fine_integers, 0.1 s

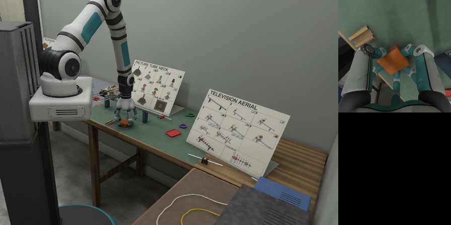R 324 316 25, 0 1 -100, 78 -62 -1, 47, tips 0 -35 146, 33 -10 146, 11 27 143, -11 27 144, -33 -11 145. Base. Camera 229 -1012 676, 23 89 -40, 97 -22 7
32384,31565,2490,-28239,-13569,-33,4657,0,-3514,14645,3316,-1013,14566,1120,2720,14341,-1124,2706,14358,-3330,-1067,14539,0,0,0

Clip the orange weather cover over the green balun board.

32383,31561,2503,-28238,-13568,-36,3009,0,-325,12894,-674,168,12035,73,-466,12407,-71,-580,12371,606,212,12080,14,10,-5
